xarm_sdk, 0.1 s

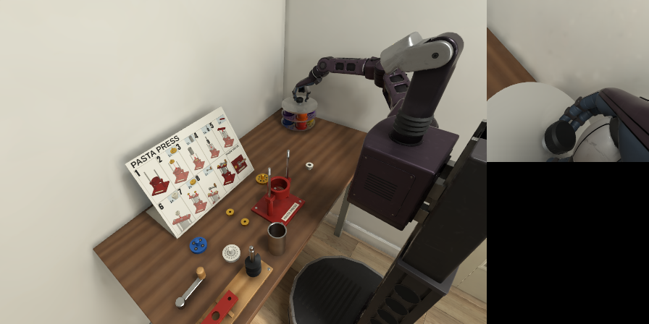R 603 -400 141, 0 0 -100, 97 23 0, 38, tips 13 16 105, 22 67 106, 6 67 106, -8 34 56, -18 33 50. Base. Camera -46 574 739, 58 -49 -65, -70 -71 -8
arm.set_servo_cartesian([603.0, -399.8, 140.6, 179.9, 0.2, 103.4])
arm.set_gripper_position(403)
arm.move_thumb(13.2, 16.2, 104.7)
arm.move_index(21.7, 66.9, 105.8)
arm.move_middle(6.2, 67.1, 106.1)
arm.move_ring(-8.3, 34.1, 55.7)
arm.move_little(-18.3, 32.9, 50.3)
base.move(0.0, 0.0, 0.0)

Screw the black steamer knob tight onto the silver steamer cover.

arm.set_servo_cartesian([623.4, -409.0, 138.1, 180.0, 0.2, 103.0])
arm.set_gripper_position(352)
arm.move_thumb(13.0, 16.3, 104.7)
arm.move_index(19.8, 62.3, 105.0)
arm.move_middle(5.2, 61.1, 105.1)
arm.move_ring(-8.3, 34.1, 54.9)
arm.move_little(-18.2, 32.9, 50.3)
base.move(0.1, -0.1, -0.1)
